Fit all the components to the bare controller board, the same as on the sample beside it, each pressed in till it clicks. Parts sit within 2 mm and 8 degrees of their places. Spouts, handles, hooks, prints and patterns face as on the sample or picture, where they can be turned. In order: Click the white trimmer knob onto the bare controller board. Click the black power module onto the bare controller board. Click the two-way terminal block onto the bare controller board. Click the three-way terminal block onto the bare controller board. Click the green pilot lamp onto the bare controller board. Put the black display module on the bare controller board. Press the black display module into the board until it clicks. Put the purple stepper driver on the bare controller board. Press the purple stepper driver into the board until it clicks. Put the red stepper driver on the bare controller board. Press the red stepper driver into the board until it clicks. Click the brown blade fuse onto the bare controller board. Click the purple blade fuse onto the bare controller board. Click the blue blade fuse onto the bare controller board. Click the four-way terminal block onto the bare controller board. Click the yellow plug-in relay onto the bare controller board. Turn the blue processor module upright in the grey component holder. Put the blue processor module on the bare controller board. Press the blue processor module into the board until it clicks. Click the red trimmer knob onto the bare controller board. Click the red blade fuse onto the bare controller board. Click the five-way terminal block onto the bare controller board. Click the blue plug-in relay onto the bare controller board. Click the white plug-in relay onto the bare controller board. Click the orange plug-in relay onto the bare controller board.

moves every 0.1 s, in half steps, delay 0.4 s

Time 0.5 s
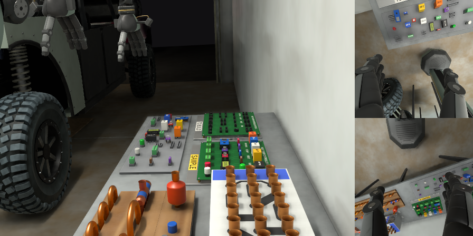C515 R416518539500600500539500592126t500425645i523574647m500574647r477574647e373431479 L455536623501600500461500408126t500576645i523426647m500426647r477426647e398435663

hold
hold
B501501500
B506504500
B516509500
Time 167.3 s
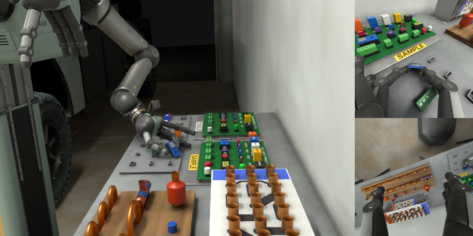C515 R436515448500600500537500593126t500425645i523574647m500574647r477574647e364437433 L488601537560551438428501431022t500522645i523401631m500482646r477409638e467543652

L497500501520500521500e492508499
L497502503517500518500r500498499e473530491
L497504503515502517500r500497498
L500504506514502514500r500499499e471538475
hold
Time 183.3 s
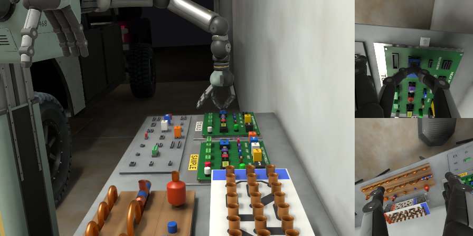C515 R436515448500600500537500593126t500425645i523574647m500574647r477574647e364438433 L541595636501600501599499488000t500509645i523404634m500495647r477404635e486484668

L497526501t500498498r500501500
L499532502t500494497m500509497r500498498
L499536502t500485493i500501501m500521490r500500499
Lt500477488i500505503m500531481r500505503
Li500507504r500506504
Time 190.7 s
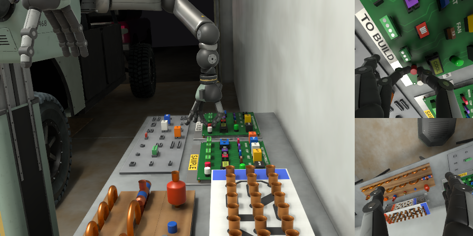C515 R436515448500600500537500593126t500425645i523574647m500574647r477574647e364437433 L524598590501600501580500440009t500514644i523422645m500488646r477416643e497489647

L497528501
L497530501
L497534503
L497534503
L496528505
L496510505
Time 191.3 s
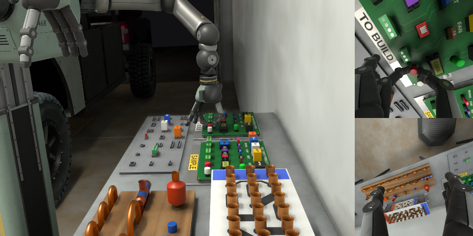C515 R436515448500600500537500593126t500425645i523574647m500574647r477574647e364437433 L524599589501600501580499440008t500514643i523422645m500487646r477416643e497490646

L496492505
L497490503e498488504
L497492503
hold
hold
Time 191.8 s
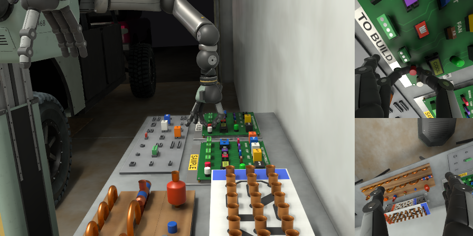C515 R436515447500600500537500593126t500425645i523574647m500574647r477574647e365437433 L525599589501600501580500440008t500513643i523422645m500486645r477416643e497490646

L497498501t500483492m500525487r500497498
L500500500t500494498m500509497r500499499
Lt500500499m500499500r500499500
L497496501t500501500
L495480502r500498499
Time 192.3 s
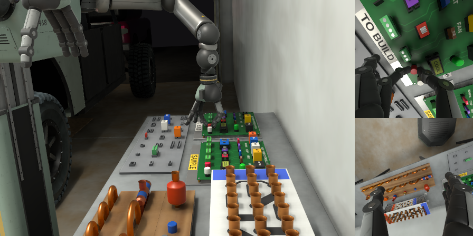C515 R436515448500600500537500593126t500425645i523574647m500574647r477574647e364437433 L524598590501600501580500440009t500515644i523422645m500488646r477416643e497488646

L485460500500496500500t500500499m500500499
L451452493500488500500t500502500i500495498m500497500r500496498
L412460488500478500500t500504500i500489494m500495500r500491494
L388476484500470500500i500486492r500490493
L379492483500468500500i500487492m500497500r500487490e498504506
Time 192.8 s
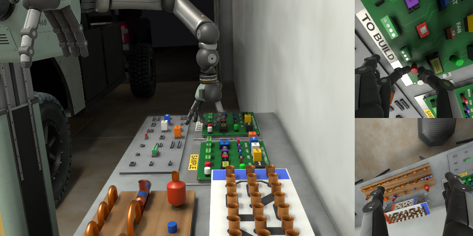C515 R436515448500600500537500593126t500425645i523574647m500574647r477574647e364437433 L524597590501600501580500440013t500517645i523422645m500486647r477416643e497488647

L372498480500466500500i500489493r500491493
L376498480500468500500i500491494r500493494
L380502481500470500500t500501500i500492494r500494494
L398506484499472502500r500496496e516506455
L418514488501478503500e519500447
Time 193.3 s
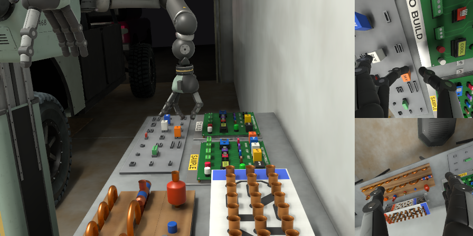C515 R436515448500600500537500593126t500425645i523574647m500574647r477574647e364437433 L501589587501600501591499458020t500520644i523409638m500482646r477406637e495486652

L440522493502484501500e514512454
L467526497500490500500e505520476
L485524500
L497514501
hold
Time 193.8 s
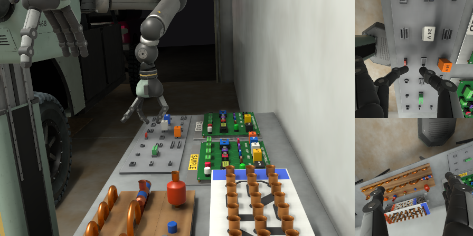C515 R436515448500600500537500593126t500425645i523574647m500574647r477574647e364437433 L472590582502600501599499483022t500521645i523398630m500481646r477402633e498489643

L499500502
hold
Lt500499500m500501500r500495496
L497508501499502502500t500496500m500505500
L497516501499506502500
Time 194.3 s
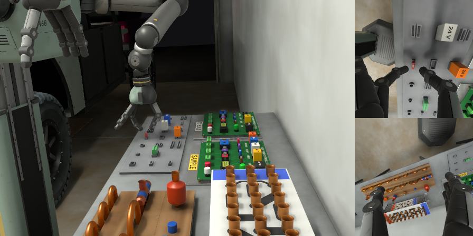C515 R436515448500600500537500593126t500425645i523574647m500574647r477574647e364437433 L467595582502600501599499488022t500521645i523398630m500481646r477402633e499492639

L497520501t500496500m500505500
L497520501t500496500m500505500
L497514501t500496500m500505500
L500508500t500496500m500505500
Lt500496500m500505500
L497500501t500496500m500505500
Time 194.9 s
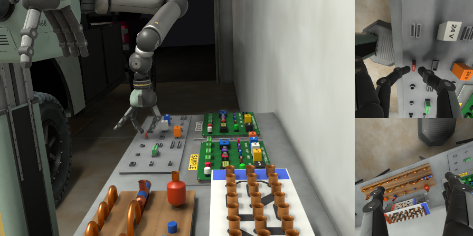C515 R436515448500600500537500593126t500425645i523574647m500574647r477574647e364437433 L467598582501600501599499485014t500518644i523398630m500485646r477399630e498494640

Lt500496500m500501500
Lt500494497i500501501m500512494r500501500
L499494502t500486493i500504503m500524486r500503503
L499476502t500480488i500507506m500533478r500506505
L506454507t500481489i500506505m500532479r500506505
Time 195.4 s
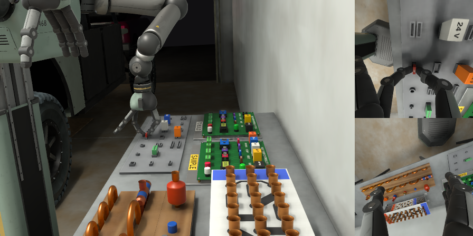C515 R436515448500600500537500593126t500425645i523574647m500574647r477574647e364437433 L467600582501600501599499485004t500513645i523398630m500491647r477398630e498496639

L533442524t500481490i500506505m500532480r500507505
L564442545501500503500i500507505
L591462563500500504500r500504503e463454591
L606484574500498504500r500505503
L610496575500498504500i500504502
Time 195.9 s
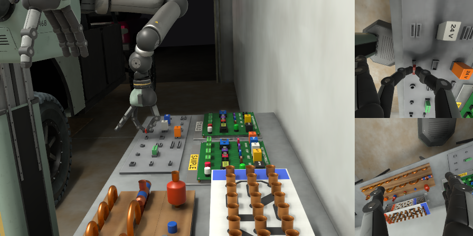C515 R436515447500600500537500593126t500425645i523574647m500574647r477574647e364437433 L468595582501600500599499485000t500510643i523403634m500493646r477404635e498493641

L612498574500500504500i500504503r500502501
L612498574501500503500i500505503r500503502
L609498573501498503500e490490513
L612498574501498503500i500500499e501490498
L609498573501500503500i500501500r500501500e510494487
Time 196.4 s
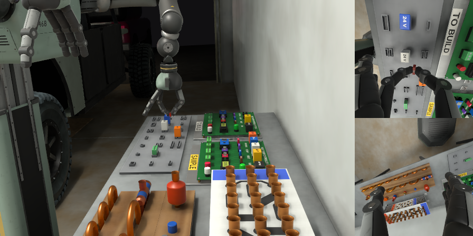C515 R436515448500600500537500593126t500425645i523574647m500574647r477574647e364438433 L492587598497600501599503486000t500510643i523411640m500493646r477413641e489483663

L610498575501500503500i500502501r500499499e517498475
L610500573501500503500i500505502r500500499e527502461
L604502568501498503500r500502501e535502447
L590508561501498503500i500503501r500504502
L570518546i500503501r500505502
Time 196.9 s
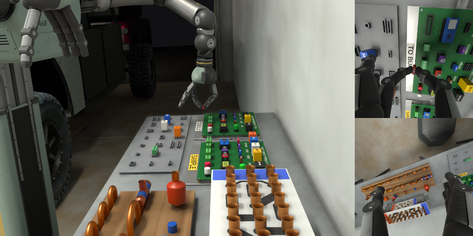C515 R436515448500600500537500593126t500425645i523574647m500574647r477574647e364437433 L523587617493600502599508487000t500510643i523415642m500493646r477416643e487481666

L545536533503500499500
L523534518503500499500
L506526507r500502501
L497514501
hold
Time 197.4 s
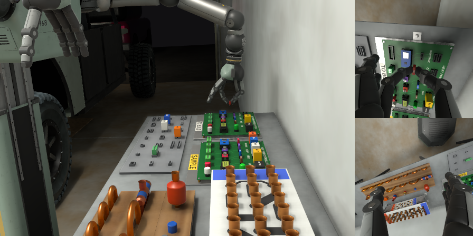C515 R436515448500600500537500593126t500425645i523574647m500574647r477574647e364437433 L549589633489599502599511488000t500510643i523421644m500493646r477419644e494484653

hold
hold
L498502499500498500500
L496506498
L496506500
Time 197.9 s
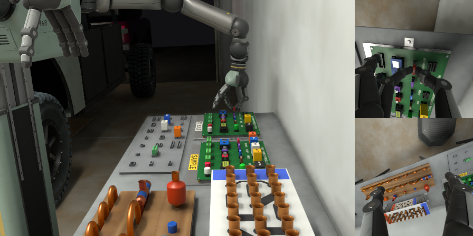C515 R436515448500600500537500593126t500425645i523574647m500574647r477574647e364437433 L553595636489599503599511488000t500510643i523422645m500493646r477423645e496488648

L497506501
L497508501
L496510498
hold
hold
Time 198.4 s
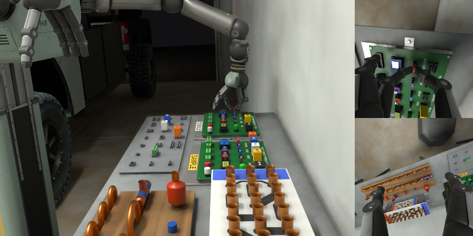C515 R436515448500600500537500593126t500425645i523574647m500574647r477574647e364437433 L552597636489599503599511488000t500510643i523422645m500493646r477423645e496489648

hold
L497514501
L497526501
L497530501
L497532501500500500500
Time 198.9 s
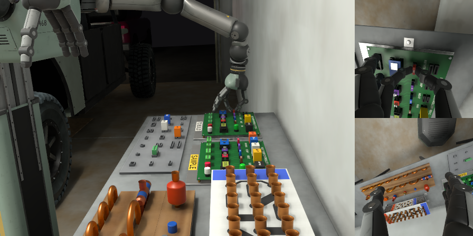C515 R436515448500600500537500593126t500425645i523574647m500574647r477574647e364437433 L552598636489599503599511488000t500510643i523423645m500493646r477423645e496490647

hold
L496526500
L496508500
L496490500
L496488500
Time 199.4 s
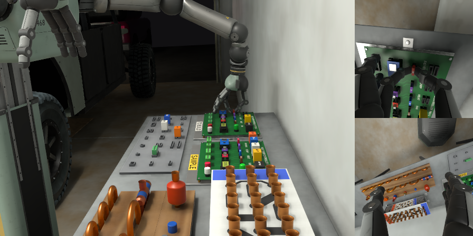C515 R435515447500600500537500593126t500425645i523574647m500574647r477574647e364437433 L553599636490599503599510489000t500508642i523423645m500492645r477423645e497491646

hold
L498490499
hold
Lt500485493m500525486
L498496499t500495498m500509496
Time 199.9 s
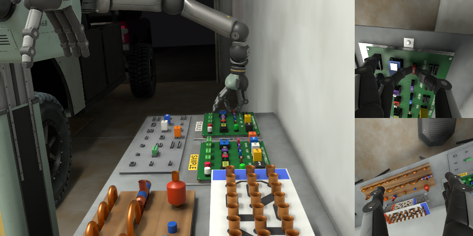C515 R437515448500600500537500593126t500425645i523574647m500574647r477574647e364437433 L552598636489599503599511489000t500510643i523423645m500492646r477423645e496490647

L498498499t500500499m500499500
L498498499t500501500
L498496499m500500499
L496478498t500501500m500500499
L490458492t500503500i500498499m500498499r500498499
L472450467t500508500i500491495m500492499r500490495
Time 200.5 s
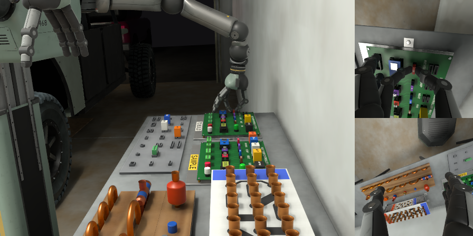C515 R436515448500600500537500593126t500425645i523574647m500574647r477574647e364437433 L553598636489599503599511489003t500511644i523423645m500490647r477423645e496490648

L451452441501500498500t500512501i500486493m500489500r500484491
L434468419500500496500t500512501i500482490m500489501r500484490
L426486405t500508501i500488492r500486490
Re504498502 L424498402499500497500t500503500i500490492r500490493e501496498
L425500402t500501500i500496496r500493495
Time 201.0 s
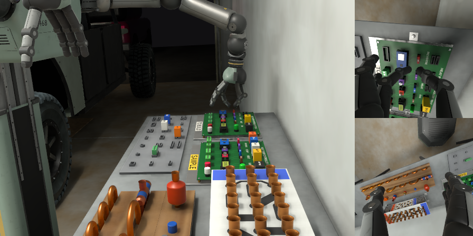C515 R436515448500600500537500593126t500425645i523574647m500574647r477574647e364437433 L549590631490599503599510489012t500516644i523418642m500486646r477417643e495485651

L424498402499500497500i500497498r500496497
L422498399499498497500
L422500401499498497500i500496497
L423500404499500497500i500495496e523506449
L424498402499500497500e526506437
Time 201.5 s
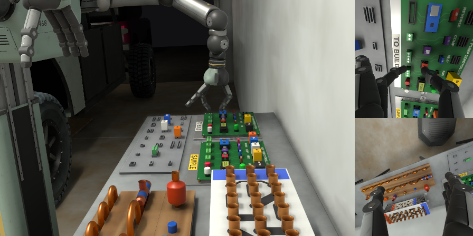C515 R436515448500600500537500593126t500425645i523574647m500574647r477574647e364437433 L529588605493600503599507489030t500525645i523403634m500477647r477399630e493482656

L424498402499500497500e524510430
L425500404499500497500e523512423
L425500404499500497500e520514413
L423498404499500497500e517516401
L425498404499498497500e512498397
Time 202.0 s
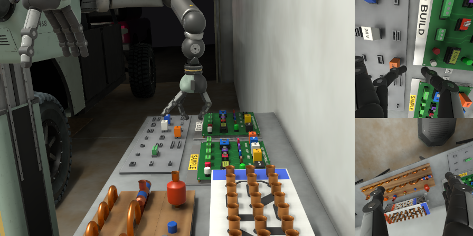C515 R436515448500600500537500593126t500425645i523574647m500574647r477574647e364437434 L508588579497600502599503490030t500525645i523398630m500477647r477398630e498484644

L429504410499498497500e506492390
L442506425499500497500e499498407
L454514444e495514429
L467522460498500499500e493520448
L480526479
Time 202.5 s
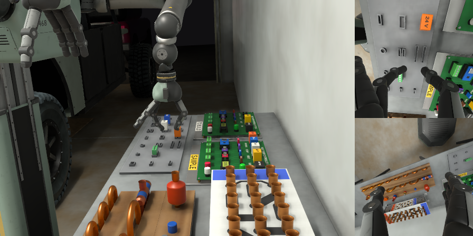C515 R436515448500600500537500593126t500425645i523574647m500574647r477574647e364437433 L487588553500600501600500490030t500525645i523397629m500477647r477398630e502486620

L493522495
L499512502
hold
hold
hold
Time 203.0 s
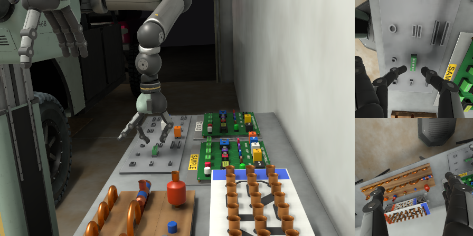C515 R436515447500600500537500593126t500425645i523574647m500574647r477574647e364437434 L477593541502600501600499490030t500525645i523397629m500477647r477398630e500489602

L497508501t500497500m500504500
L497518503501502498500t500495500m500506500
L497522503
L497518501t500495500m500506500
L499512502t500495500m500506500
L499508502t500495500m500506500
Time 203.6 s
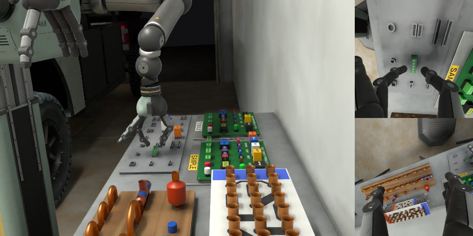C515 R436515447500600500537500593126t500425645i523574647m500574647r477574647e364437434 L477596541502600501600499490027t500524645i523397629m500479647r477398630e500491601

Lt500495500m500506500
Lt500495500m500501499
Lt500496498i500501501m500508496
Lt500488495i500503503m500521490r500503502
L498496504t500481490i500506505m500532482r500506505
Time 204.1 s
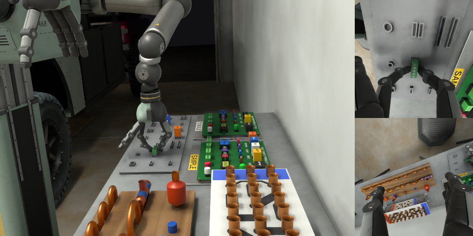C515 R436515447500600500537500593126t500425645i523574647m500574647r477574647e364437434 L477600541502600501599498489012t500517645i523397629m500487647r477398630e500494600

L498476504t500479489i500507506m500533480r500506505
L503454508t500479489i500507505r500506505
L516440535i500506505r500506505
L531438567499500502500i500507505r500507505
L546460594t500480490i500507504
L556484612501500503500e499474614
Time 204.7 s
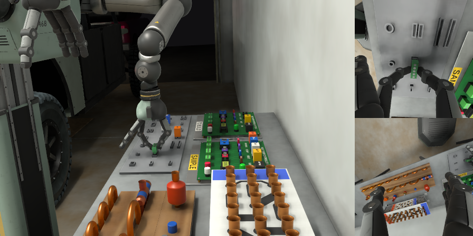C515 R436515447500600500537500593126t500425645i523574647m500574647r477574647e364437434 L477597541502600501599498489007t500514644i523403634m500489646r477403634e500493601

L559498619501502503500i500504502r500504502e488480618
L558498617501502503500i500506503r500504502e480486617
L556498616501500503500i500507503r500504502e472488612
L558500617501500503500i500506503r500505502
L558500617
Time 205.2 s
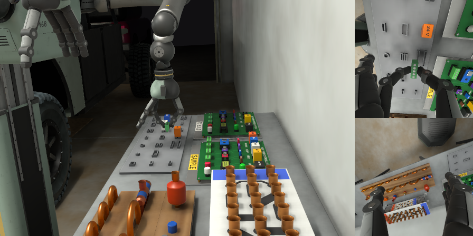C515 R436515448500600500537500593126t500425645i523574647m500574647r477574647e364438434 L489587562501600501599499489007t500514644i523414641m500489646r477411640e502483623

L556498616501500503500i500503501r500505502
L557498619i500502501r500504502
L560498617e459492563
L559498615500502500500
L558498612501502503500
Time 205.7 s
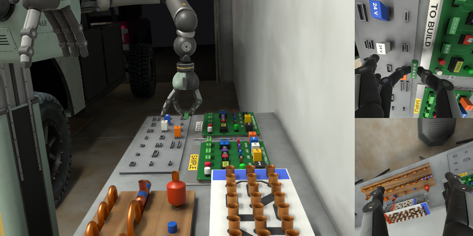C515 R436515448500600500537500593126t500425645i523574647m500574647r477574647e364437433 L505587593498600501599502489007t500514644i523421644m500489646r477419643e494481653

L551502607
L545506592
L532522569500500500500
L521534543
L511534522
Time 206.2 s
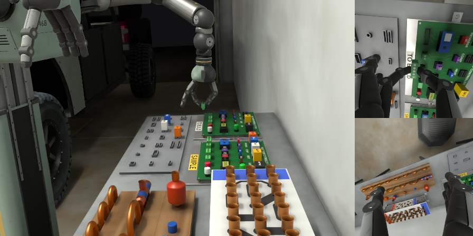C515 R436515448500600500537500593126t500425645i523574647m500574647r477574647e364437433 L522587624495600502599505488007t500514644i523422645m500489646r477422645e483480671

L502524505
L497512501
hold
L498498499
hold
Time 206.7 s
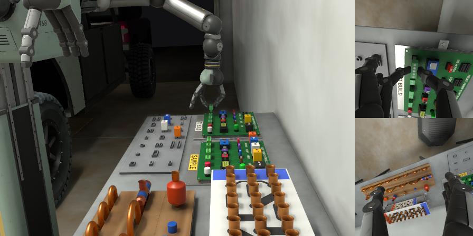C515 R436515448500600500537500593126t500425645i523574647m500574647r477574647e364437433 L530594638494600502599506488007t500514644i523422645m500489646r477422645e482483673

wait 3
L496498498
hold
L498498499
hold
hold
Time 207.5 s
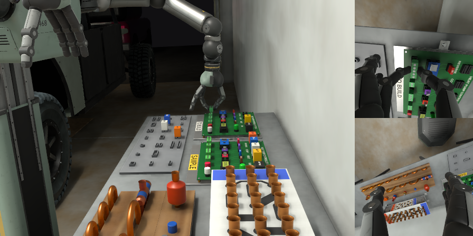C515 R436515448500600500537500593126t500425645i523574647m500574647r477574647e364437433 L530595638495600502599505488007t500514644i523422645m500489646r477422645e482483673

L496500500
L496504500499498497500
L496506500
L496506500
L497508501e509498493
L500510500
hold
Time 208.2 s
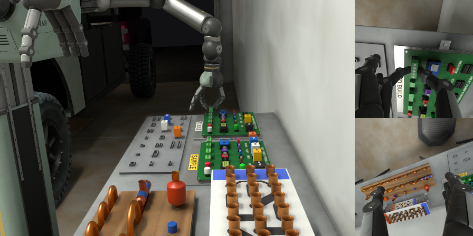C515 R436515448500600500537500593126t500425645i523574647m500574647r477574647e364437433 L529596638495600502599505488007t500514644i523422645m500489646r477422645e482484673

L497502501
hold
hold
L498514499
L498526499
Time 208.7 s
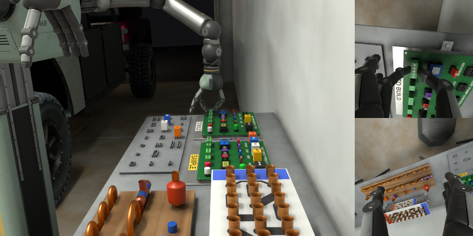C515 R436515448500600500537500593126t500425645i523574647m500574647r477574647e364437433 L529598638496600502599504489007t500514644i523422645m500489646r477422645e482484672

L497528501
L496530500
L496530500
L496526500
L495506502
L495488502
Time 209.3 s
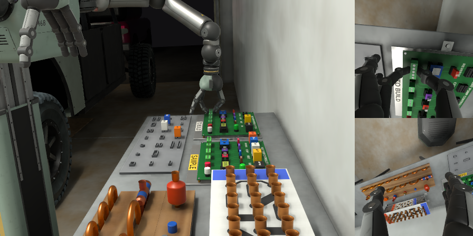C515 R435515448500600500537500593126t500425645i523574647m500574647r477574647e364437433 L529599638497600501599504489007t500513643i523422645m500488645r477422645e483484672

L496488500
L496490498
hold
L498490499
L498492499t500484493m500525487
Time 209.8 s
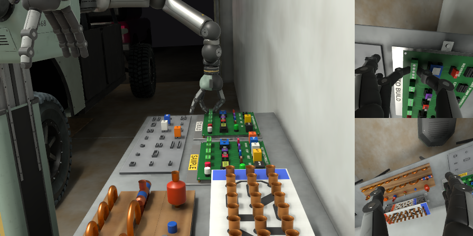C515 R436515448500600500538500593126t500425645i523574647m500574647r477574647e364437434 L529598638496600502599505489007t500513643i523422645m500488645r477422645e482484672

L498496499t500494498m500509497
L498498499t500500499m500499500
Lt500501500
L498496499m500500499
L494478498t500500499m500500499
L483458493t500502499m500498499
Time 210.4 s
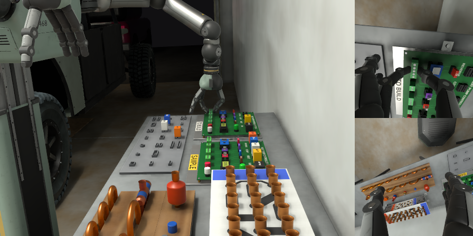C515 R436515448500600500537500593126t500425645i523574647m500574647r477574647e364437433 L529598638496600501599504489009t500515644i523422645m500488647r477422645e482484673

L449452481501500498500t500507500i500492496m500492500r500492496
L414458467502500496500t500511501i500485491m500488501r500485491
L393474456t500511501i500481488m500489501r500484490
L386490451499500497500i500484490r500485490
Re504500500 L392498452499500497500i500489492m500496500r500489492e483500515
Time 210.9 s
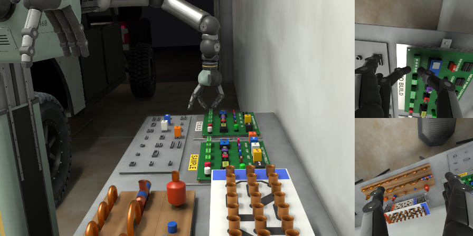C515 R436515448500600500537500593126t500425645i523574647m500574647r477574647e364437433 L527592637496600501599504489013t500517643i523422645m500486646r477422645e480483675

L400500455499500497500i500494495
L417502464r500496497
L432506472500502500500
L456510482i500499499r500499499
L476512490500500500500
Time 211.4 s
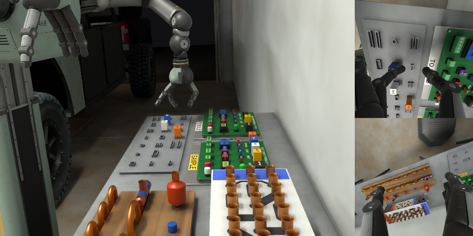C515 R436515448500600500537500593126t500425645i523574647m500574647r477574647e364437433 L498588625500600501599500489037t500528644i523400631m500474647r477401632e471482683

hold
L496502500r500497497
Lr500497498
hold
L500500500t500499500m500502500
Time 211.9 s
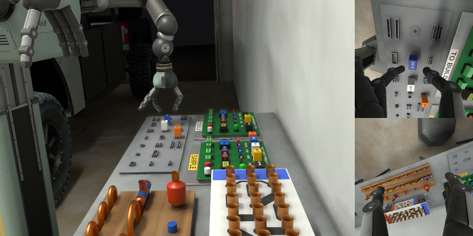C515 R436515448500600500537500593126t500425645i523574647m500574647r477574647e364437433 L485590620501600501599499488038t500529644i523398629m500473647r477400632e472484683

L499510502498502499500t500496500m500505500
L497520503498504499500r500499499
L495524502500504500500t500496500m500505500
L497524501t500496500m500505500e506514496
L500516500t500496500m500505500
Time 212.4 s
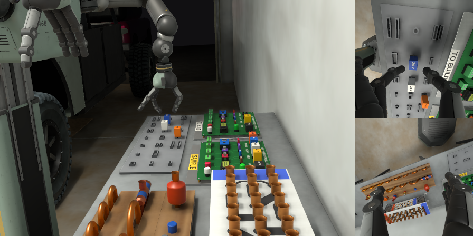C515 R436515448500600500537500593126t500425645i523574647m500574647r477574647e364437433 L486591620501600501599499488037t500528644i523398629m500474647r477398630e472484683

L498508499t500496500m500505500
L498502499t500496500m500505500
Lt500496501m500499500
Lt500496501m500499500
Lt500497499m500507498
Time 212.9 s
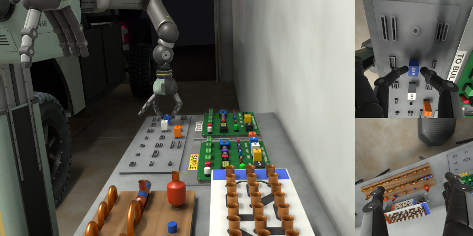C515 R436515448500600500537500593126t500425645i523574647m500574647r477574647e364438433 L485596620501600501599500486024t500523644i523398629m500481647r477398629e473486682

Lt500489495i500503503m500521492r500504504
Lt500482491i500506505m500532484r500506505
L497500501t500479490i500506505m500533482r500506505
Lt500479490i500506505m500533482r500506505
Li500506505r500506505
Li500507505r500507505
